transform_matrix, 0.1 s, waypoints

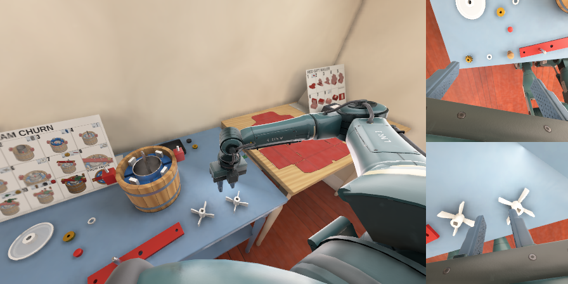R 377 -221 99, 1 0 -100, -11 -99 0, 36. L 387 328 331, 0 1 -100, -33 -94 0, 110. Base. Head -26 39. Camera 106 -38 565, 70 -34 -63, -44 -90 0
right matrix: 0.993 -0.115 0.005 0.377 -0.115 -0.993 0.003 -0.221 0.005 -0.004 -1.000 0.099; gripper: 0.036
left matrix: 0.944 -0.330 -0.004 0.387 -0.330 -0.944 0.006 0.328 -0.005 -0.004 -1.000 0.331; gripper: 0.110
base: 0.000 0.000 0.000
head: -0.450 0.680

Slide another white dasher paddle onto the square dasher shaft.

right matrix: 0.998 -0.062 0.001 0.364 -0.062 -0.998 -0.005 -0.239 0.001 0.005 -1.000 0.081
left matrix: 0.945 -0.328 -0.009 0.387 -0.328 -0.945 0.008 0.329 -0.011 -0.004 -1.000 0.331
head: -0.447 0.680
